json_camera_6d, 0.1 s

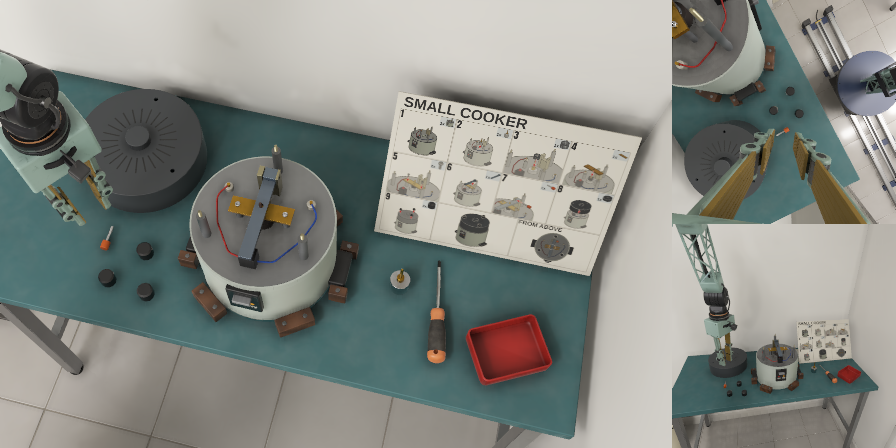R -425 -35 1346, 0 43 91, -77 58 -27, 38. Base. Camera 2141, 0 -44 -90
{"arm": {"position": [-0.425, -0.035, 1.346], "rotation": [0.637, 0.697, -0.329, -0.771, 0.577, -0.269], "gripper": 0.038}, "base": [0.000, 0.000, 0.000]}

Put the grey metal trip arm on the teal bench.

{"arm": {"position": [-0.400, -0.054, 1.305], "rotation": [0.854, 0.468, -0.227, -0.520, 0.768, -0.373], "gripper": 0.038}, "base": [0.000, 0.000, 0.000]}
